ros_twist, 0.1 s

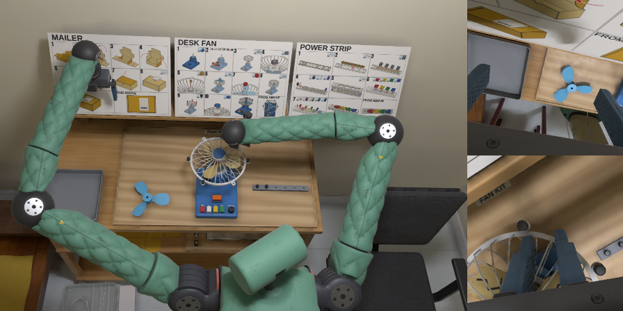R 659 73 250, 46 -16 -87, -33 -94 0, 21. L 707 586 428, 0 0 -100, 0 -100 0, 110. Camera -361 220 1762, 53 -7 -85, -2 -100 7

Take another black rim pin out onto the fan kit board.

right_twist: {linear: {x: 0.076, y: 0.065, z: -0.055}, angular: {x: 0.03, y: 0.01, z: -0.20}}
right_gripper: {position: 0.021}
left_twist: {linear: {x: 0.000, y: 0.000, z: 0.000}, angular: {x: 0.00, y: 0.00, z: 0.00}}
left_gripper: {position: 0.110}
